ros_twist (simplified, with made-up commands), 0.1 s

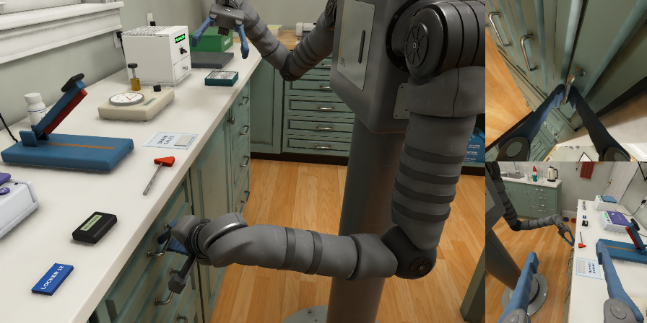R 389 -228 409, 14 89 -42, 97 -4 24, 124. L 523 134 49, 55 -65 -53, 59 -14 79, 7. Camera 383 776 588, -4 -88 -47, -100 6 -2

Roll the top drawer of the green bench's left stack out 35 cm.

right_twist: {linear: {x: 0.129, y: 0.178, z: -0.097}, angular: {x: -0.52, y: 0.16, z: -0.04}}
right_gripper: {position: 0.084}
left_twist: {linear: {x: -0.137, y: 0.034, z: 0.000}, angular: {x: 0.00, y: 0.00, z: 0.00}}
left_gripper: {position: 0.000}
